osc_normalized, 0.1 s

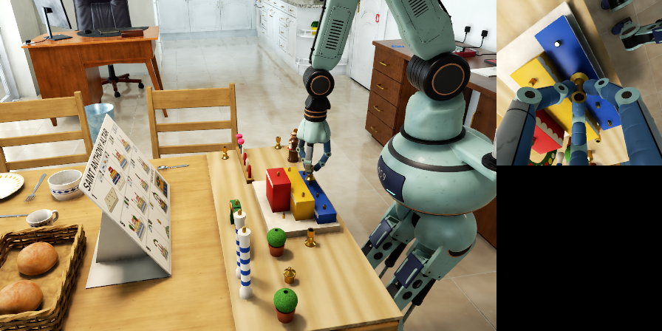R 290 -39 119, 2 -1 -100, -49 87 -1, 13, tips 0 -14 146, 13 7 147, -13 7 146. Base. Camera 636 922 663, -15 -87 -47, -98 18 -2

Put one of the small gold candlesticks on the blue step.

[0.001, 0.002, -0.021, -0.005, -0.001, 0.000, 1.00, 0.000, 0.000, 0.000, 0.000, 0.000, 0.000, 0.000, 0.000, 0.000, 0.000, 0.000, 0.000]
